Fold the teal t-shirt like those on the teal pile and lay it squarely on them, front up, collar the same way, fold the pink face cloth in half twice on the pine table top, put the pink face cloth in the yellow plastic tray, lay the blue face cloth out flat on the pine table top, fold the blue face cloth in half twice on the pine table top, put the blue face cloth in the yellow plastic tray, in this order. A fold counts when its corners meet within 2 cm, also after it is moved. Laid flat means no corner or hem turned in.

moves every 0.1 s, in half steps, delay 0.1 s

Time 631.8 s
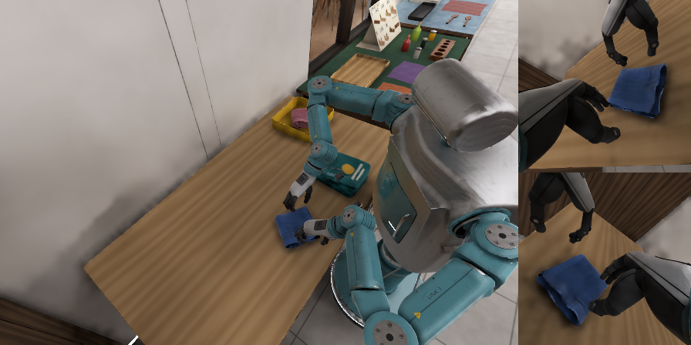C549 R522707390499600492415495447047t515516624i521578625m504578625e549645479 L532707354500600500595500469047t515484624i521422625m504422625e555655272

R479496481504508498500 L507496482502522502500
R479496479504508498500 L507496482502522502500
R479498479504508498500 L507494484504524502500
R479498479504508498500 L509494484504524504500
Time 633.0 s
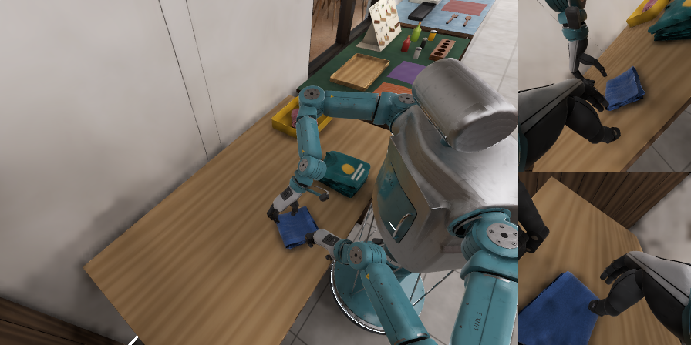C549 R509706377503600501406503465047t515516624i521578625m504578625e537643457 L536704344491599510566513426047t515484624i521422625m504422625e575649251

R500500502
hold
hold
hold
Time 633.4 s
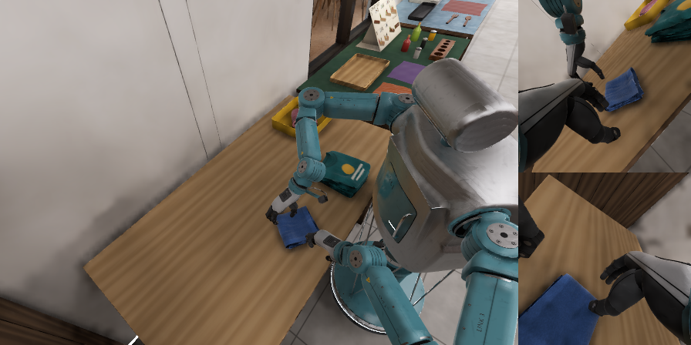C549 R508705376503600501406503466047t515516624i521578625m504578625e537643456 L536704344491599511565514425047t515484624i521422625m504422625e576649251

R498514496500500496500t500499500i500502500m500501500
R497528490502500494500
R497534488502500492500
R499532490502502492500m500501500
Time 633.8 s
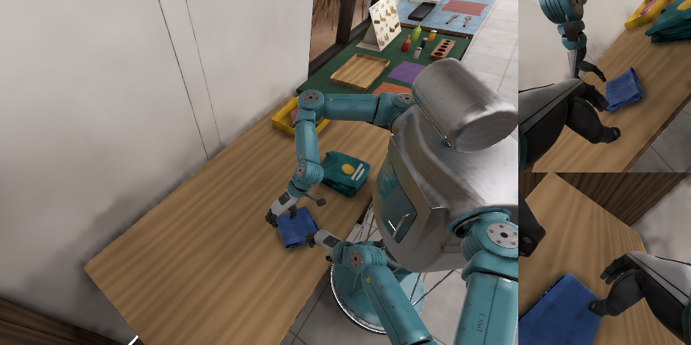C549 R508709375506600502406507466049t515515624i521579625m504579625e537644454 L536704344491599511565514425047t515484624i521422625m504422625e576649251

R498530492502502494500
R498528492502500494500
R498526494502500494500
R498524498502502494500
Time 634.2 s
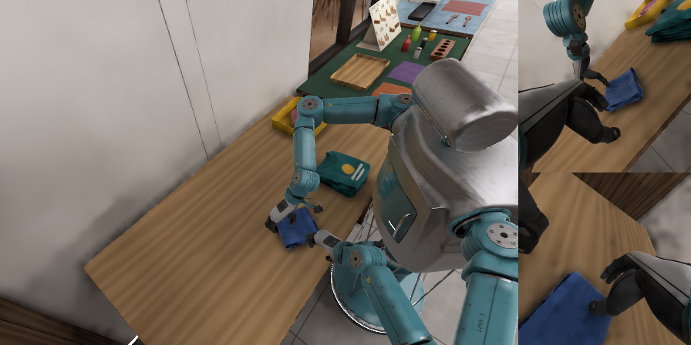C549 R508715373511599504407512467049t515515624i521579625m504579625e536648451 L536704344491599511565514425047t515484624i521422625m504422625e576649251

R500524498
R500522500500500496500
R498518500502502496500
R498518500502502496500
